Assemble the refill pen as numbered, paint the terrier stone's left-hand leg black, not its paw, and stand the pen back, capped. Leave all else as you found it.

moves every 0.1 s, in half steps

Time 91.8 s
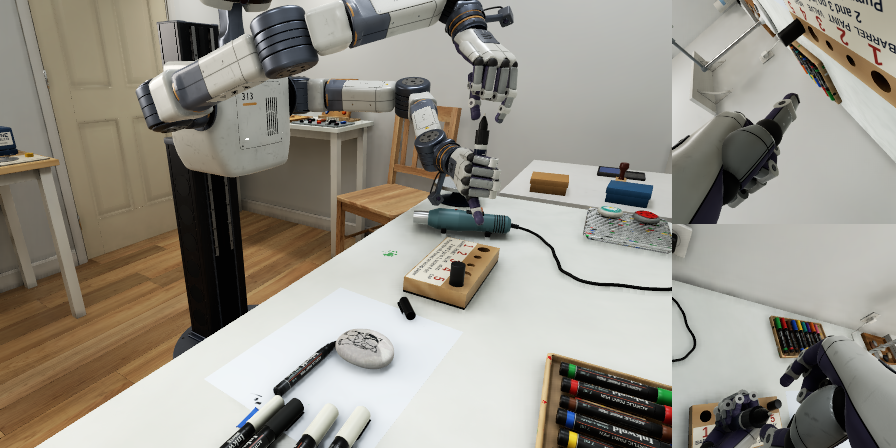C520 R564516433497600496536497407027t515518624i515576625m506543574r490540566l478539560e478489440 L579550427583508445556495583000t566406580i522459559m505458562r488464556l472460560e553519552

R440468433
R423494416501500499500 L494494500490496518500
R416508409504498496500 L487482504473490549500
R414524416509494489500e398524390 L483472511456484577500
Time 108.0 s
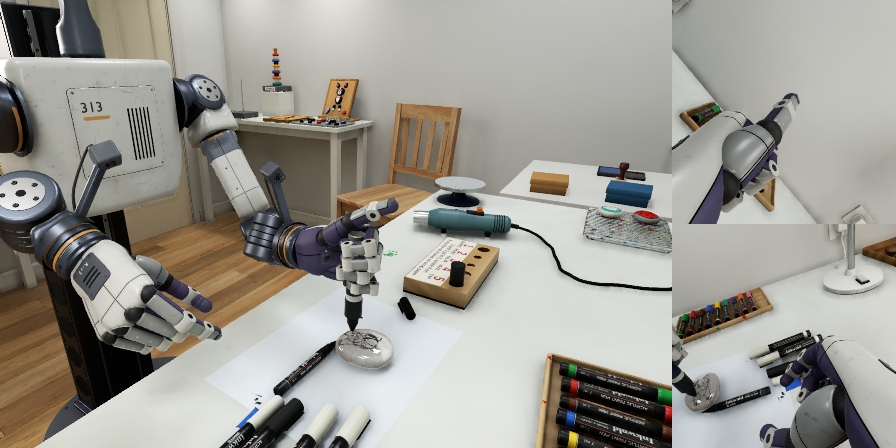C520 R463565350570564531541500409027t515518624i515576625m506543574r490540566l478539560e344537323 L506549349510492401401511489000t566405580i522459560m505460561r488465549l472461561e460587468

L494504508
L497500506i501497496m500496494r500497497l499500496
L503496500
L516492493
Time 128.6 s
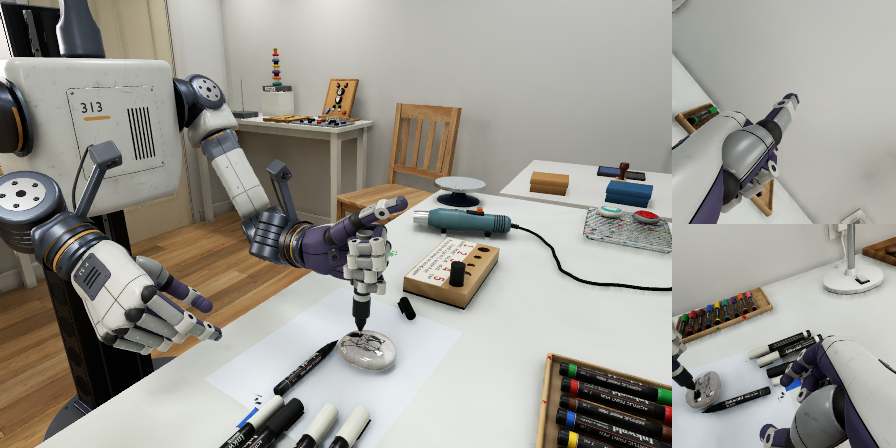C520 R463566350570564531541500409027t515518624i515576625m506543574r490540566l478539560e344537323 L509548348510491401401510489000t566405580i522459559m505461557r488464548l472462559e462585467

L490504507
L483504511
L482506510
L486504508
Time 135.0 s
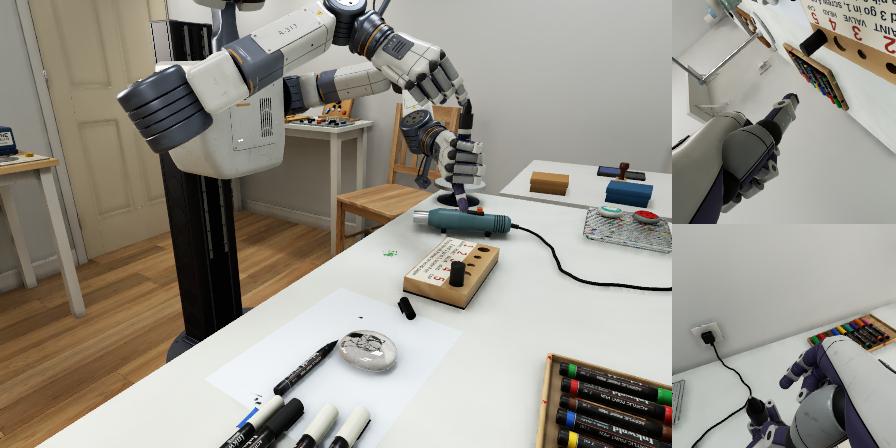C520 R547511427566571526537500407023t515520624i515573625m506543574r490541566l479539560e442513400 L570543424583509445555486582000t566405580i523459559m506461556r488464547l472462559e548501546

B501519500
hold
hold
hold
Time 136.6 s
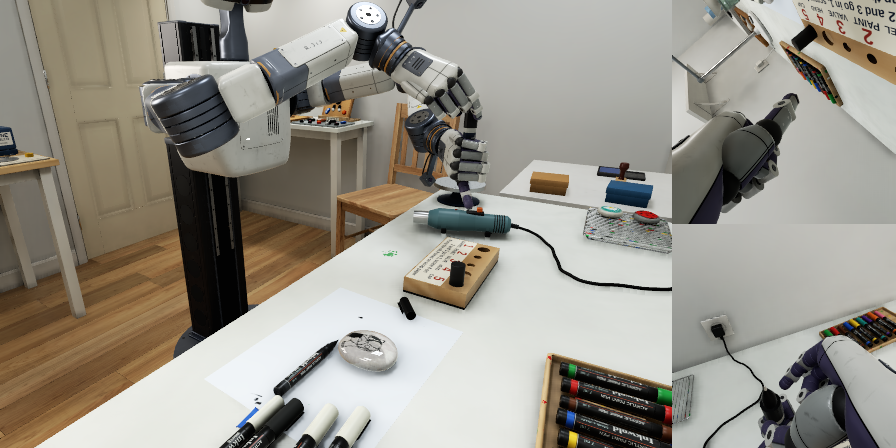C520 R556517435566571525536500407020t515522624i515571625m506543574r490541566l479539560e449516406 L573543429583509446555485582000t566405580i523459559m506461556r488464547l472462559e551501550

R514514506t500504500i500495500
R508508503t500503500i500495500
Rt500503500i500495500
Rt500503500i500494500
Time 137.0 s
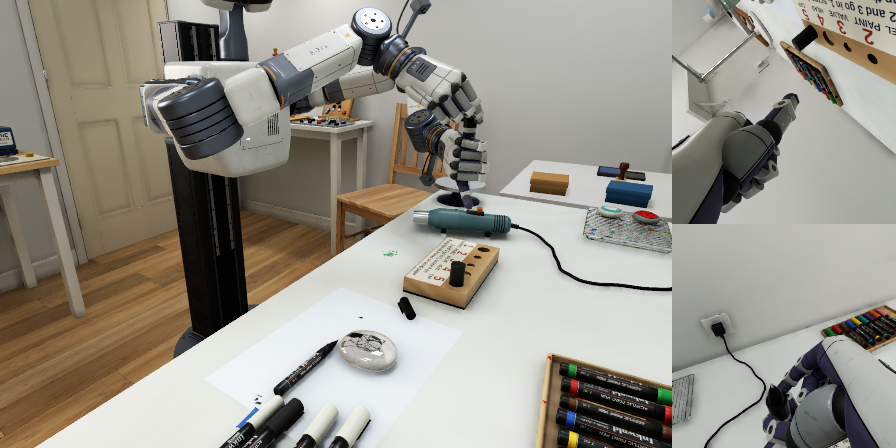C520 R558519435566571525536500407013t515526624i515565626m506543574r490541566l479539560e450517407 L573543429583509445555485582000t566405580i523459559m506461556r488464547l472462559e551501550

Rt500503500i500494500
Rt500504500i501494500
Ri500499499
Rt500503499i501494498 Li500499500m500499500r500499502l500499500
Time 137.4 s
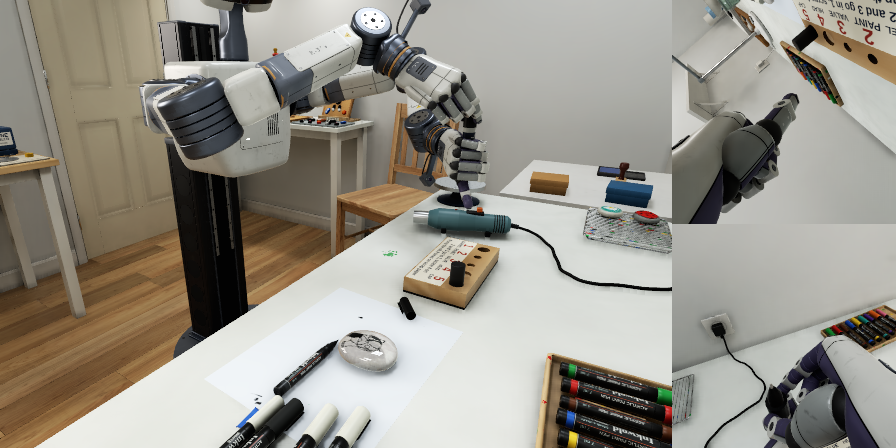C520 R558519435566571525536500407010t515528624i515563626m506543574r490541566l479539560e450517407 L573543429583509445555485582000t566405580i523459559m506461557r488464547l472462559e551501550

Rt501510497i502486495m500500498r500500498l500500498
Rt501517495i503479493m500500497r500500497l500500497
Rt501519494i503479492m500500497l501500497 Li500498497m500496495r499498498l500499497
Rm500500497r500500497l501501497 Li500499499m500498500r500499501l500499500
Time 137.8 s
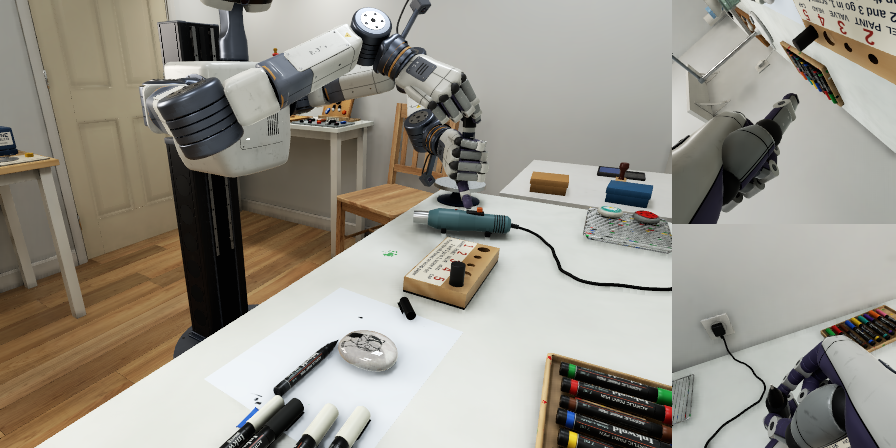C520 R558519435566571525536500407008t515529624i515561625m506543571r490540563l479539557e450517407 L573543429583509445555485582000t566405580i523459559m506462557r488464548l472461560e551501550

Rt502519494m500500497r500500497 Li500499504m500499505r500500504l500499503
Rm500500497l500500498 Li499493523m500493527r501497527l499492517
Rm500500497r500500497l500500498 Li500471540m499470546r500478547l498480524
Li501465536m499460543r498459548l497476524
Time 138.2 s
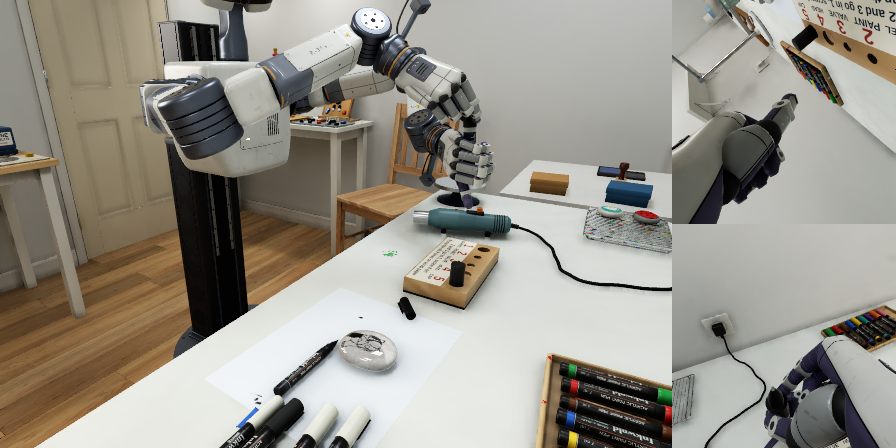C520 R558519435566571525536500407008t515529624i515560625m506544568r490540560l479540554e451517407 L573543429583509445555485582000t564404580i522445593m505447596r489455587l471449581e551501550

Ri503481493m500500497r500501497l500501498 Li501472520m499463525r498461529l498479514
Li500487506m500480508r499479510l498489506
Rm500500497r500501498l500501498 Li500492502m500491502r499491502l499494502
hold
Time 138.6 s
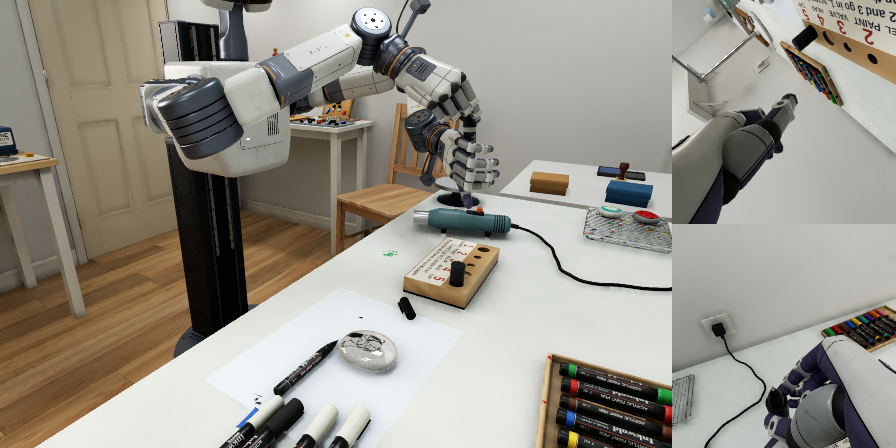C520 R557519435566571525536500407008t515529624i515560625m506544565r490541557l479541552e450517407 L573543429583509445555485582000t564404580i523423605m505418611r487425605l469433591e551501550

hold
Rm500501499r499501499l500501499 Lr500499500
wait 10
L490500501
L473500504
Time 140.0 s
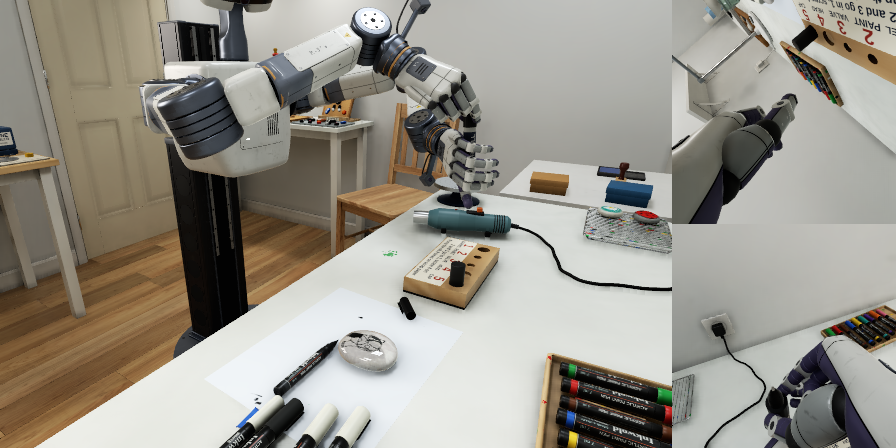C520 R558519435566571525536500407009t515529624i515560625m506545563r490542556l478542551e450517407 L573543429583509445555485582000t564404580i523420605m505416611r487422606l468432591e551501550

L453498507
L439498507
L426498508
L415500511e489476486
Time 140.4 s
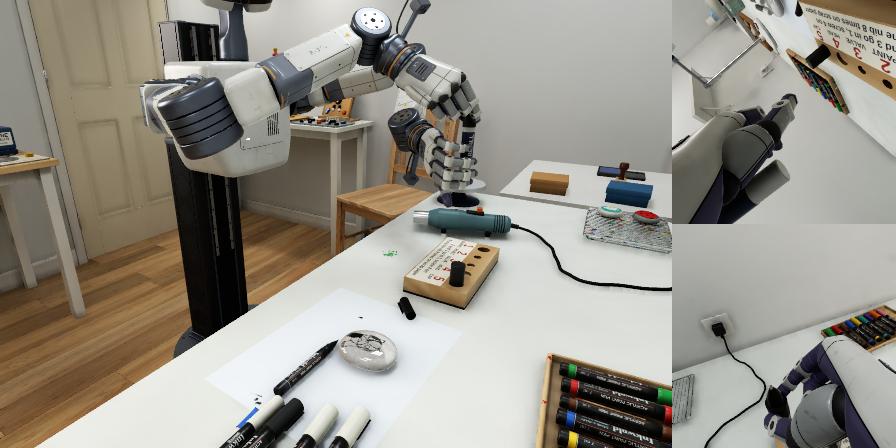C520 R557519435566571525536500407009t515529624i515560625m506545563r490542556l478542551e450517407 L564543430583509445555485582000t564404580i523420605m505416611r487422606l468432591e550498549

L414496526497498506500e493478496
L419492546491496517500e503486520
L447486566483490539500
L490484575473486566500
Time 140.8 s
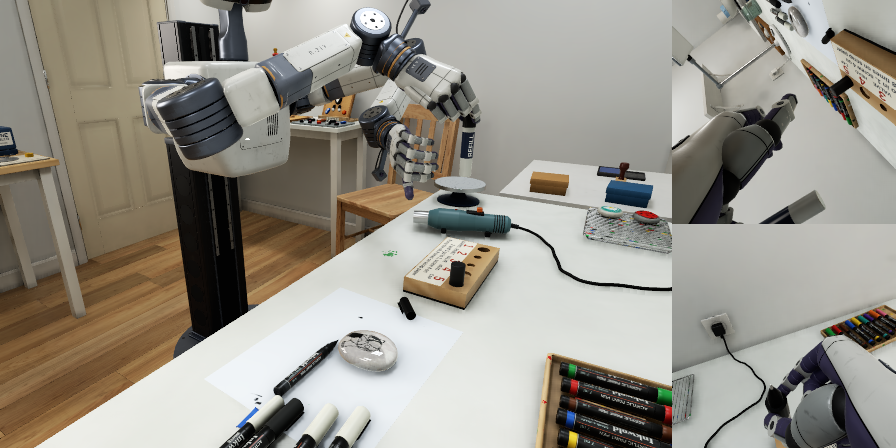C520 R557519435566571525536500407009t515529624i515560625m506545563r490542556l478542551e450517407 L548542437583515447554495584000t564404580i523420605m505416611r487422606l468432591e550496552

L522482577464480586500e536560608
L538484578460478593500e529566615
R509514492506500503500 L538484578458478594500e519566616
R523538478516500507500 L539484579458478594500e509566615
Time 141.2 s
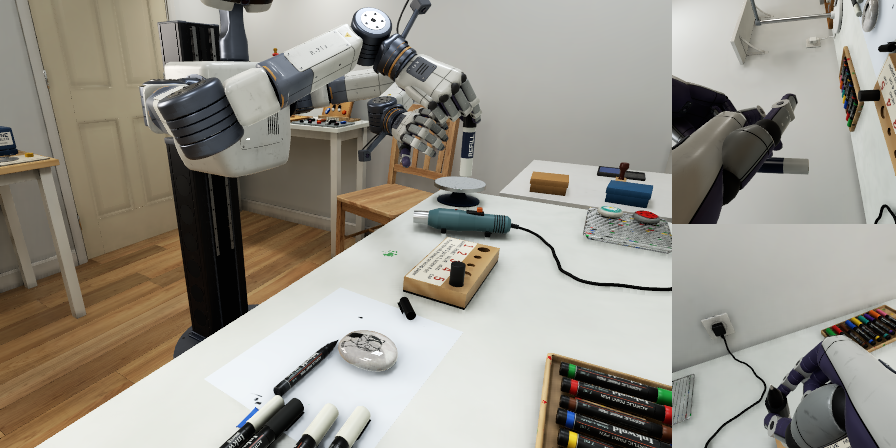C520 R558519435566571526536501407009t515529624i515560625m506545563r490542556l478542551e451517407 L552540452571548449532542585000t564404580i523420605m505416611r487422606l468432591e556507573

R537560464525500512500 L542484580457478596500e499564613
R546570458530500513500 L542488580458478594500e491558610
R546572455530498513500 L542498568460476596500e487550592
R546570458530498513500t503520493i503482493r500501500 L539508548464472594500
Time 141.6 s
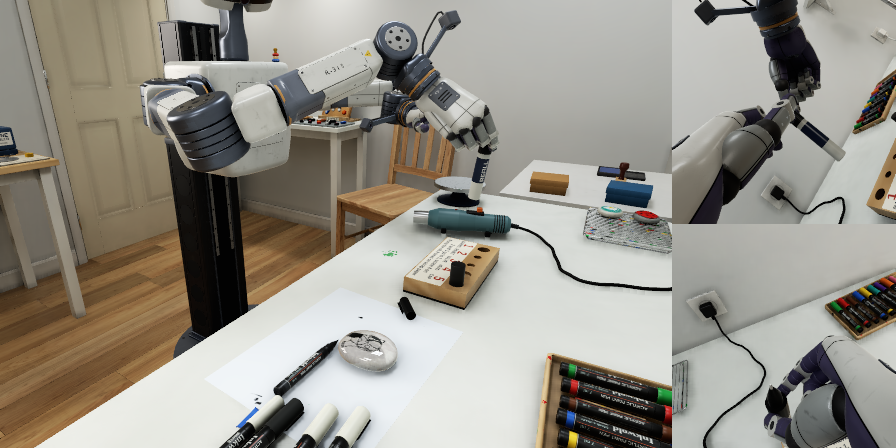C520 R564529429561570536535517408009t515529624i515560625m506545563r490542556l478542551e453523408 L558538465546568443492568573000t564404580i523420605m505416611r487422606l468432591e554518593

R541568459527500513500 L537526517470466595500
R537568464525500512500 L537544489475462595500
R528562472520500509500 L537556469479460596500e506538455
R517552483 L537562464482458596500e506538449
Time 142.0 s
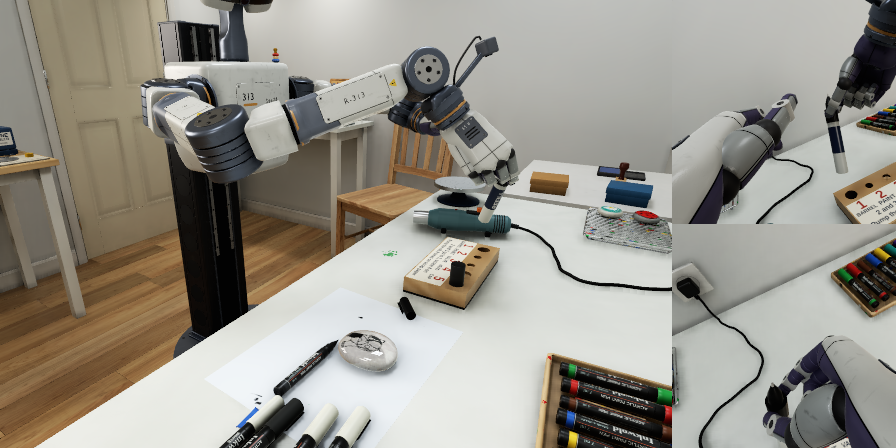C520 R572544422555567550534537414008t517529624i515561625m506545563r490543556l478542551e458528412 L564546466511575434431553549000t564404580i523420605m505416611r487422606l468432591e554526593

R507536493504502501500t500519494 L536562462482458596500e505534448
R501532499 L534564466484458595500
R500530500 L528552472487466578500
R500532500 L517528483493480544500
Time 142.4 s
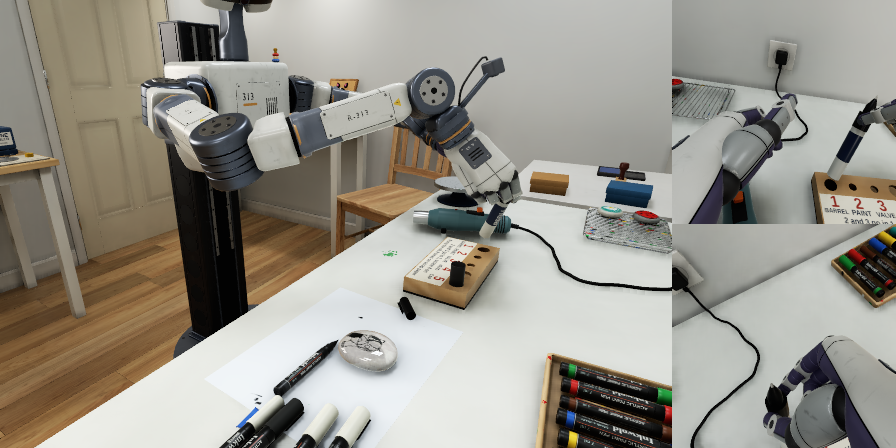C520 R573550421555566551533539414008t516529624i515560625m506545563r490543556l478542551e458531412 L570557459486566426403505523000t564404580i523420605m505416611r487422606l468432591e555533584

R499526499
hold
R500502500 L499500501
hold
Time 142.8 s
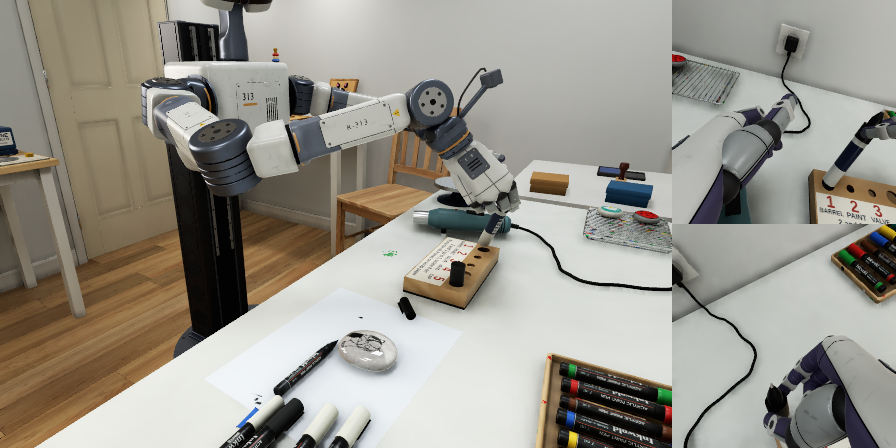C520 R573554421555567551533539414008t516529624i515560625m506545563r490543556l478542551e457533412 L570557459484564425402500520000t564404580i523420605m505416611r487422606l468432591e555534583

hold
R500500500
Re497492497
R497506500497498500500
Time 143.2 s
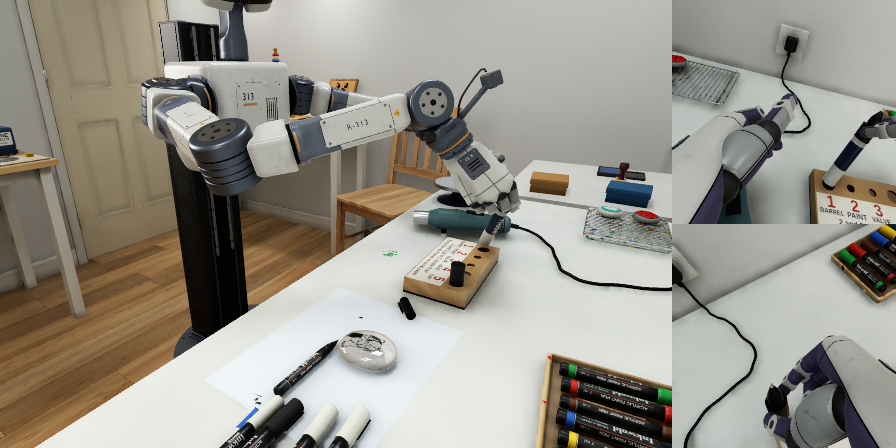C520 R573554421555567551533539414008t516529624i515560625m506545563r490543556l478542551e457532412 L570558459484564425402500520000t564404580i523420605m505416611r487422606l468432591e555534583

R497510500494498500500
R499510499
R501506496497500500500
R503504494
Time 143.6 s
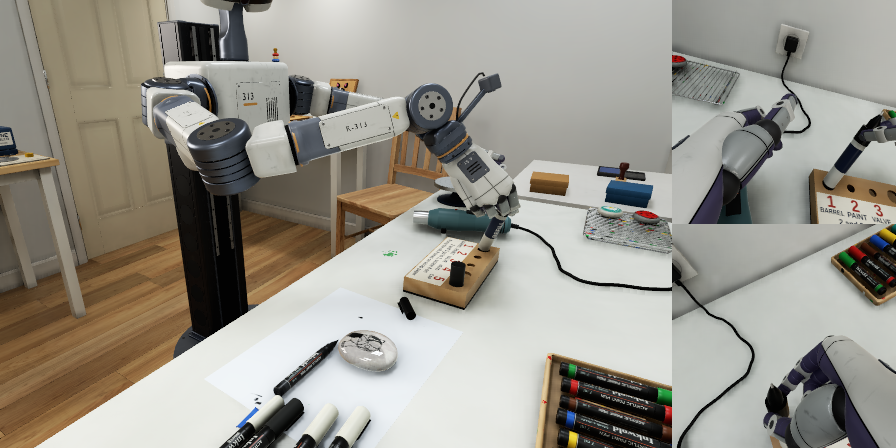C520 R573555421554568549534536413008t516529624i515560625m506545563r490543556l478542551e457532412 L570558459484564425402500520000t564404580i523420605m505416611r487422606l468432591e555534583

R501502496
R500502500496500499500
R499498504492500497500
R494496514483500494500
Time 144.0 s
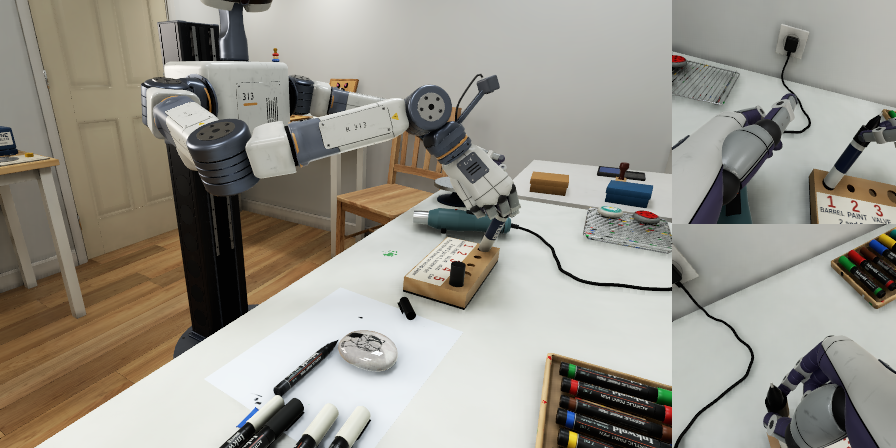C520 R573556421555569547534533412008t516529624i515560625m506545563r490543556l478542551e457532412 L570558459484564425402500520000t564404580i523420605m505416611r487422606l468432591e555534583

R491494523476500490500
R490494530472500488500
R487496530470500487500
R490498527473500490500
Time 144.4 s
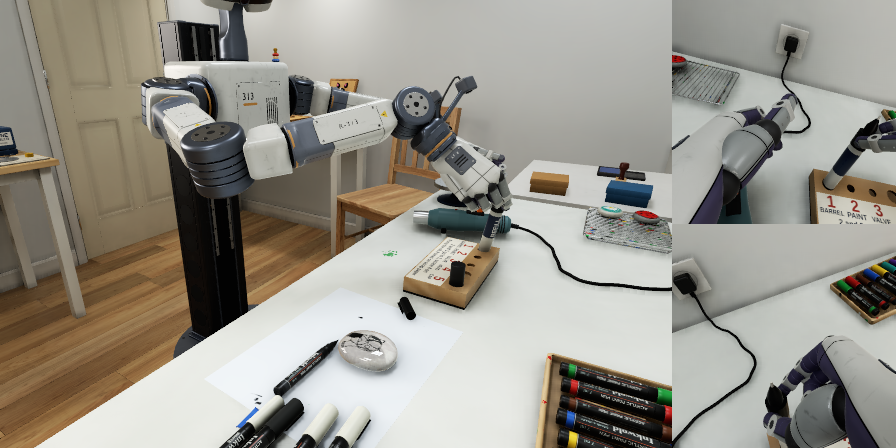C520 R571555425560572534536514408008t516529624i515560625m506545563r490543556l478542551e454533410 L570558459484564425402500520000t564404580i523420605m505416611r487422606l468432591e555534583

R490502524477500491500
R493504521482502493500
R491506520483500494500
R496504513
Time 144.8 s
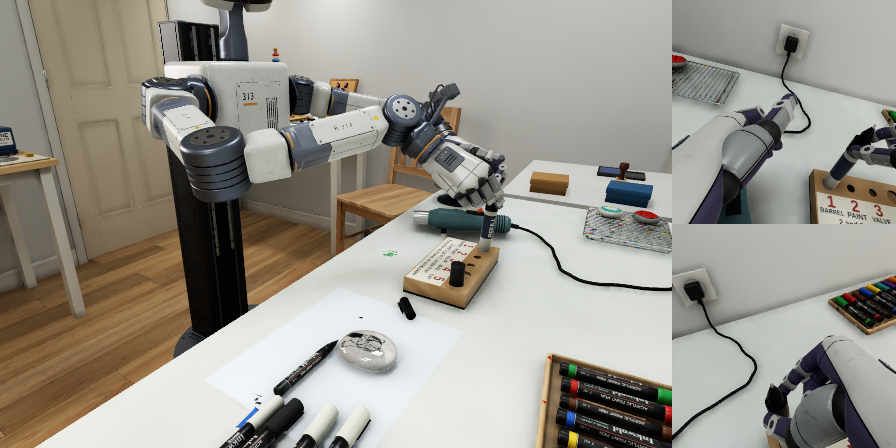C520 R570555429563573525536501407008t516529624i515560625m506545563r490543556l478542551e453535410 L570558459484564425402500520000t564404580i523420605m505416611r487422606l468432591e555534583

R499502507496500499500
R500500500
hold
hold
hold
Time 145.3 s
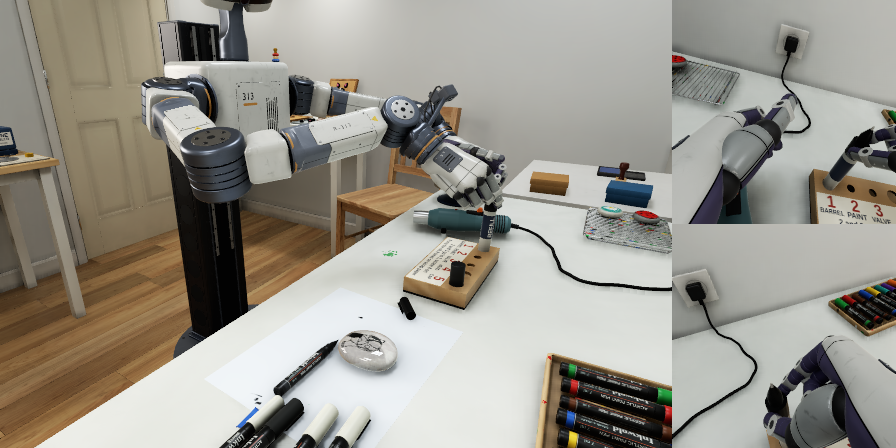C520 R570556429564573525536500407008t516529624i515560625m506545563r490543556l478542551e454535410 L570558459484564425402500520000t564404580i523420605m505416611r487422606l468432591e555534583

R499508504496500499500
R497518508494500497500t499519494e496504499
R497522508
R499518501
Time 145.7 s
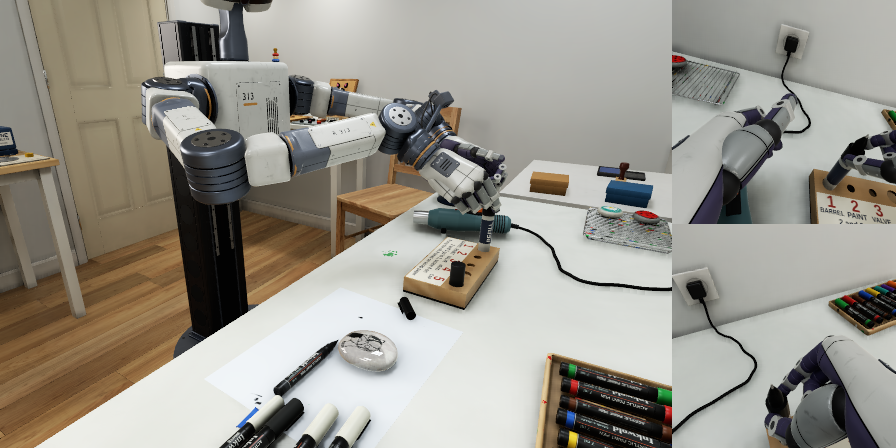C520 R569558430565573523536498407008t515529624i515560625m506545563r490543556l478542551e453536410 L570558459484564425402500520000t564404580i523420605m505416611r487422606l468432591e555533583

R500512500
R499510499t501515496i502486496
Rt500505499i501495499
Rt500499500i500501500
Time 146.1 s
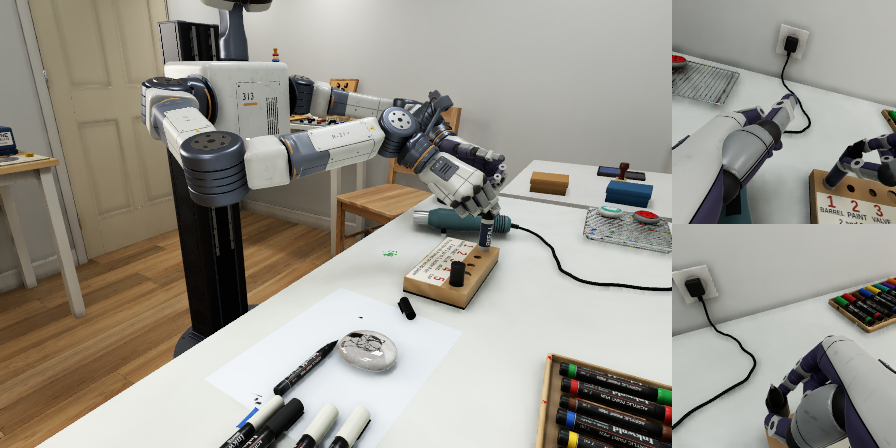C520 R569560430565573523536498407010t515528624i515561626m506545563r490543556l478542551e453536410 L570558459484564425402500520000t564404580i523420605m505416611r487422606l468432591e555533583

Rt500497500i500503500
Rt500495500i500504500
Rt500489500i500513499m500498503r500498503l500498504
Rt500493500i499511499m500497505r500497504l500499503
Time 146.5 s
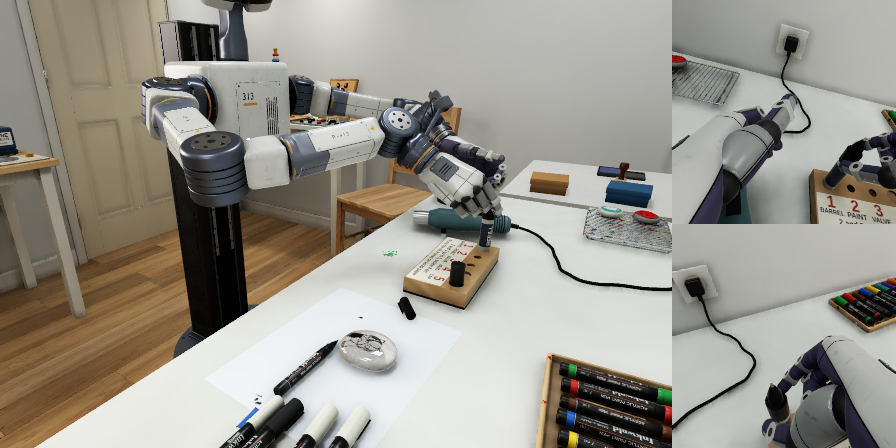C520 R569560430565573523536498407021t515520624i515570625m506543565r490542558l478540553e453537410 L570558459484564425402500520000t564404580i523420605m505416611r487422606l468432591e555534583

Rt500497500i499507500m500499509r500498506l501498505
Ri500501500l501499503
Rm500501505
Rr500500502l500500502
Rr500500502
